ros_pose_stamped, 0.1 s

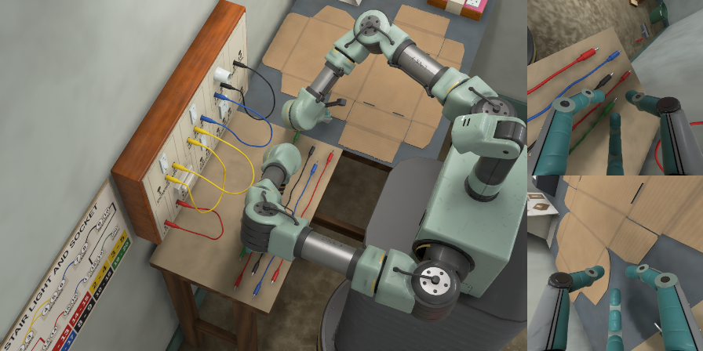R 486 -344 54, 2 -71 -70, -1 70 -71, 36, tips 0 -26 146, 23 13 147, -22 13 146. L 472 136 54, 1 72 -70, 0 70 72, 36, tips 0 26 147, 22 -13 146, -22 -13 147. Base. Camera 155 766 1660, 20 -45 -87, -91 -41 0
right_pose: {position: {x: 0.4862, y: -0.3444, z: 0.0542}, orientation: {x: -0.008, y: 0.922, z: -0.387, w: 0.005}}
right_gripper: {position: 0.0363}
right_thumb: {thumb_x: 0.0000, thumb_y: -0.0263, thumb_z: 0.1465}
right_index: {index_x: 0.0225, index_y: 0.0131, index_z: 0.1466}
right_middle: {middle_x: -0.0224, middle_y: 0.0132, middle_z: 0.1464}
left_pose: {position: {x: 0.4723, y: 0.1360, z: 0.0542}, orientation: {x: 0.003, y: 0.921, z: 0.389, w: 0.006}}
left_gripper: {position: 0.0358}
left_thumb: {thumb_x: 0.0000, thumb_y: 0.0259, thumb_z: 0.1469}
left_index: {index_x: 0.0224, index_y: -0.0130, index_z: 0.1464}
left_middle: {middle_x: -0.0225, middle_y: -0.0128, middle_z: 0.1470}
base: {forward: 0.0000, left: 0.0000, turn_left: 0.000}

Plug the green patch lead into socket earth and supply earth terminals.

right_pose: {position: {x: 0.5003, y: -0.3567, z: 0.0492}, orientation: {x: -0.005, y: 0.922, z: -0.387, w: 0.002}}
right_gripper: {position: 0.0361}
right_thumb: {thumb_x: 0.0000, thumb_y: -0.0264, thumb_z: 0.1465}
right_index: {index_x: 0.0230, index_y: 0.0132, index_z: 0.1466}
right_middle: {middle_x: -0.0220, middle_y: 0.0132, middle_z: 0.1464}
left_pose: {position: {x: 0.4848, y: 0.1350, z: 0.0438}, orientation: {x: -0.002, y: 0.922, z: 0.388, w: 0.002}}
left_gripper: {position: 0.0356}
left_thumb: {thumb_x: 0.0000, thumb_y: 0.0260, thumb_z: 0.1469}
left_index: {index_x: 0.0225, index_y: -0.0130, index_z: 0.1464}
left_middle: {middle_x: -0.0226, middle_y: -0.0128, middle_z: 0.1469}
